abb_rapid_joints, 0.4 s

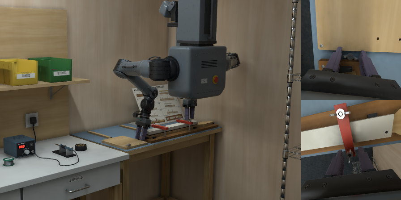R joints 98 74 -118 123 -72 -6 -43, 341 -367 1009, -3 3 -100, 0 -100 -3, 38. L joints 89 -5 -124 88 -72 0 86, 397 35 927, 2 28 -96, 99 -13 -2, 45. Torso joints 782. Base. Camera -1492 1838 1588, 70 -70 -16, -71 -71 1
T_ROB_R: MoveAbsJ [98.1,74.3,-117.9,122.9,-71.7,-6.5,-43.4], vmax, fine, tool0;
T_ROB_R: g_MoveTo 38.1;
T_ROB_L: MoveAbsJ [89.2,-5.0,-124.5,88.3,-71.6,0.2,85.6], vmax, fine, tool0;
T_ROB_L: g_MoveTo 44.8;
Set_torso [782.1];
Set_base [0.0,0.0,0.0];

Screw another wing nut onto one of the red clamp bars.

T_ROB_R: MoveAbsJ [97.7,74.1,-118.1,123.0,-71.3,-7.9,-43.3], vmax, fine, tool0;
T_ROB_L: MoveAbsJ [89.1,-4.8,-124.6,88.5,-71.5,0.0,85.7], vmax, fine, tool0;
T_ROB_L: g_MoveTo 4.8;
